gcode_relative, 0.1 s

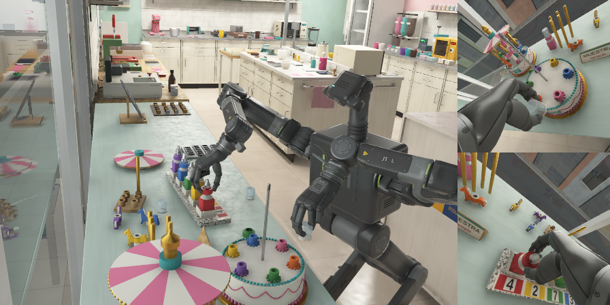R 469 -234 113, 0 2 -100, 93 -38 -1, 31, tips 16 23 125, 24 70 125, 7 70 126, -10 42 56, -22 41 51. L 433 188 164, 0 1 -100, -100 -6 0, 26, tips 15 -27 124, 24 -67 125, 5 -68 125, -10 -43 56, -22 -41 51. Base. Camera 1181 862 724, -55 -76 -35, -82 57 5

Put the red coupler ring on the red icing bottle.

T1 G91 G1 X0.3 Y0.6 Z0.0 A0.1 B0.0 C-11.8 S16.4
T2 G91 G1 X0.1 Y0.4 Z-0.1 A0.0 B0.0 C0.0 S10.8
